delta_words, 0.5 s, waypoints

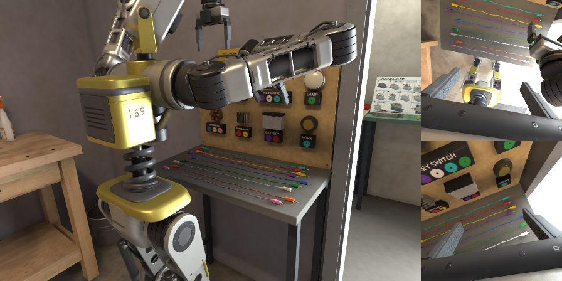R 217 150 957, 42 82 39, 68 0 -73, 110. L 12 -47 968, 0 100 0, 78 0 -63, 110. Base. Camera 461, -2 29 96, 100 5 0

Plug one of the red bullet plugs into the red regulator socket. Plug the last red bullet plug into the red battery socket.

R right 0 L left 33 down 132 away 132 tipaway 19 ccw 5 tipright 14 B500500500
